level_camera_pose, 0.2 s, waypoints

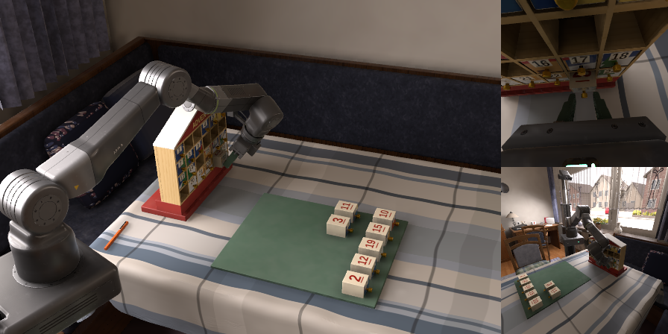R -113 1053 1781, -53 81 24, 40 0 92, 33. Base. Camera 1134, -2 52 85, 100 5 0
R472763695447581524540500592033 B500500500

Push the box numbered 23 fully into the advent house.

R472763695447581524540500592025
